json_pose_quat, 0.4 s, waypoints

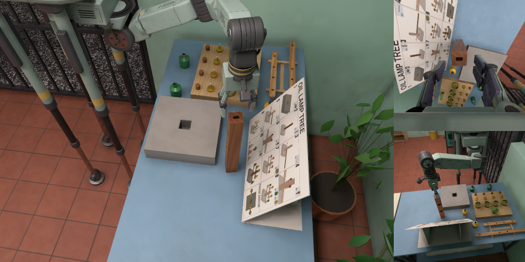R 674 -345 344, 0 0 -100, -97 -23 0, 62. Base. Camera 681 -918 1033, -12 57 -82, 99 16 -4
{"arm": {"position": [0.674, -0.345, 0.344], "rotation": [0.001, 0.784, -0.620, -0.002], "gripper": 0.062}, "base": [0.000, 0.000, 0.000]}

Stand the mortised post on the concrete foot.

{"arm": {"position": [0.675, -0.347, 0.272], "rotation": [0.000, 0.784, -0.620, 0.000]}}
